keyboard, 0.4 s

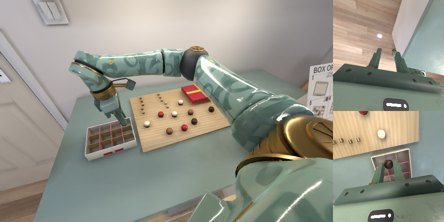R -164 348 346, 19 98 8, 36 0 -93, 25. L -443 340 60, 0 100 0, 94 0 34, 38. Base. Head -46 42. Camera 1239, 0 67 75, 100 0 0

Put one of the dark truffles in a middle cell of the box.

R> a29 f18 s17 x3
